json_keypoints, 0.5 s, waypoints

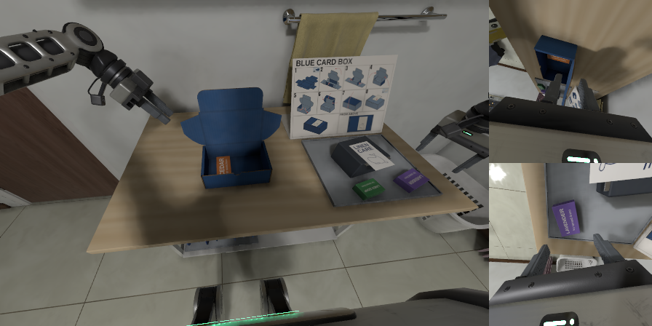R 386 -595 126, 6 -16 -99, 94 35 0, 84. L 559 177 201, -6 -57 -82, 100 0 -7, 33. Base. Head -6 49. Camera 118 -8 473, 66 -7 -75, -10 -100 0
{"right": {"points": [379.6, -576.0, 244.7, 337.8, -613.5, 126.5, 435.1, -576.9, 126.3]}, "left": {"points": [565.6, 245.2, 298.9, 585.4, 176.5, 198.8, 532.3, 176.6, 202.5]}, "base": [0.0, 0.0, 0.000], "head": [-0.099, 0.852]}

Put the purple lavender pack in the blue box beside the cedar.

{"right": {"points": [372.7, -573.6, 146.0, 330.6, -611.3, 28.0, 428.2, -575.3, 27.7]}, "left": {"points": [565.7, 245.1, 298.9, 585.4, 176.4, 198.8, 532.3, 176.5, 202.5]}}
